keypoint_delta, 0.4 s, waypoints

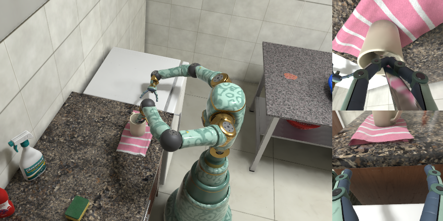R -5 1254 1364, -21 25 -94, -98 0 22, 83, tips 0 -49 96, 0 49 97. L -39 1144 1071, -18 94 30, -85 0 -52, 0, tips 0 5 96, 0 -1 96. Camera 1272, 5 70 71, 100 -8 0

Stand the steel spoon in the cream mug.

R500500500496500500505500498i500499500 L491504516510508478518508482t500487493i500519488
